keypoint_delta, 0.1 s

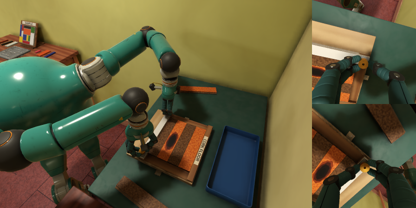R -73 543 351, -2 100 0, -95 -2 -30, 15, tips 0 -17 145, 12 16 146, -12 14 146. L 34 548 556, 0 100 0, 30 0 95, 15, tips 0 17 145, 12 -15 147, -12 -15 146. Base. Camera 585, -3 68 74, 100 5 0

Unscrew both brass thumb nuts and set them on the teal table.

R500500500486500495514500504t500503498i500497499m500497499 L499500500485500486513500513t500494498i500504499m500502499 B500500500
